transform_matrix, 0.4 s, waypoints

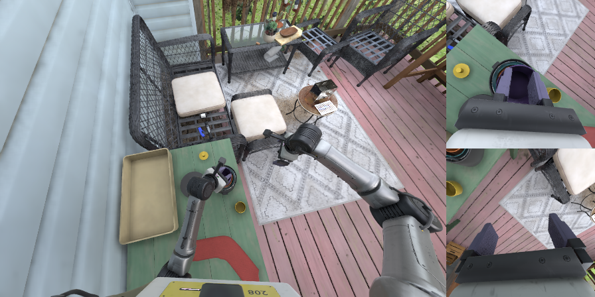R 470 -233 285, 14 8 -99, 96 -27 11, 94. L 390 2 195, 49 -50 -71, -71 -70 0, 33. Base. Camera 219 2 874, 40 1 -91, 4 -100 0
right matrix: 0.255 0.957 0.141 0.470 0.960 -0.268 0.081 -0.233 0.115 0.114 -0.987 0.285; gripper: 0.094
left matrix: 0.498 -0.713 0.493 0.390 -0.505 -0.701 -0.504 0.002 0.705 0.002 -0.709 0.195; gripper: 0.033
base: 0.000 0.000 0.000

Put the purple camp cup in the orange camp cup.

right matrix: 0.255 0.957 0.140 0.470 0.960 -0.268 0.082 -0.233 0.116 0.113 -0.987 0.285
left matrix: 0.502 -0.710 0.494 0.400 -0.503 -0.705 -0.501 0.002 0.704 0.003 -0.710 0.181; gripper: 0.039
